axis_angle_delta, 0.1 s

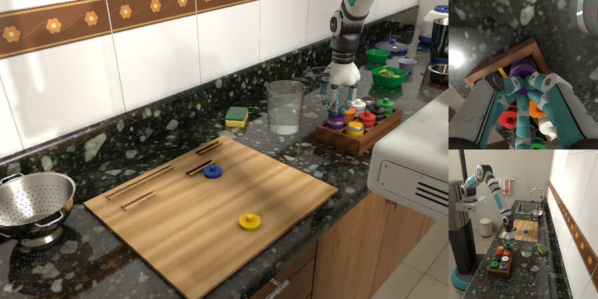R 524 -333 951, 0 0 -100, 17 -98 0, 10, tips 0 -13 146, 12 -4 146, 8 11 146, -8 11 146, -12 -4 146. Base. Camera -30 664 1463, 63 -60 -50, -70 -71 -3

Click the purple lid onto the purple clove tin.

position: 0.0 -0.1 -0.7; rotation: -0.69 -0.72 -0.01 0.2; gripper: 0.0; thumb: 0.0 1.1 -0.6; index: -1.5 0.5 -0.9; middle: -0.9 -1.4 -1.0; ring: 0.8 -1.1 -0.8; little: 1.4 0.4 -0.9
